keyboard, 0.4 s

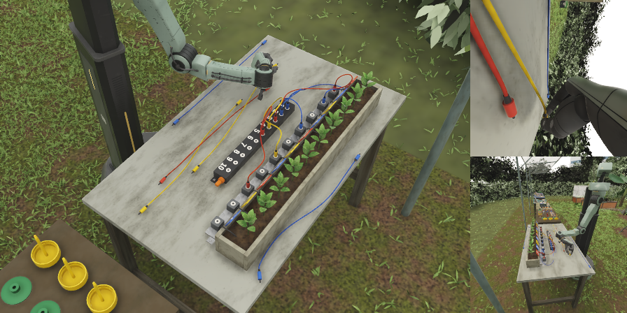R 169 1422 1676, 63 50 59, -68 -3 74, 0, tips 19 43 148, 21 71 150, 8 53 80, -14 50 72. Base. Camera 2270, 0 77 63, 100 0 0

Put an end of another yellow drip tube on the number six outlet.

> a19 r21 s26 k2 e6 j1 thumb 0 1 0 index 1 -2 0 ring 0 1 -1
